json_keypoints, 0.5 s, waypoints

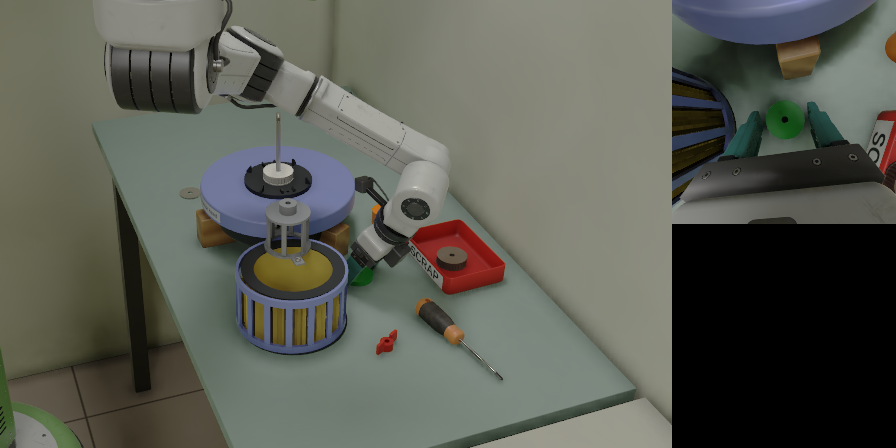R 495 381 18, -45 21 -87, 42 91 0, 63. Base. Camera 760 -981 998, -18 82 -54, 97 24 3
{"arm": {"points": [549.2, 356.0, 122.0, 477.5, 343.6, 17.9, 512.5, 419.2, 18.1]}, "base": [0.0, 0.0, 0.000]}

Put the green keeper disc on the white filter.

{"arm": {"points": [549.2, 356.7, 122.4, 482.1, 353.5, 18.2, 508.6, 409.8, 18.0]}, "base": [0.2, 0.0, 0.000]}
